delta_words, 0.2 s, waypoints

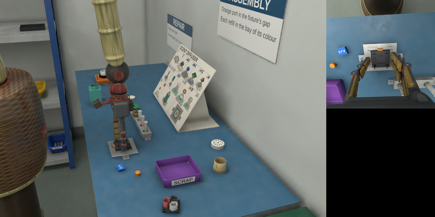R -151 634 987, 0 100 0, -29 0 96, 68. Base. Camera 670, 0 45 89, 100 -1 0

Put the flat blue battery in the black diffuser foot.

R up 32 near 2 tipaway 0 B500500500
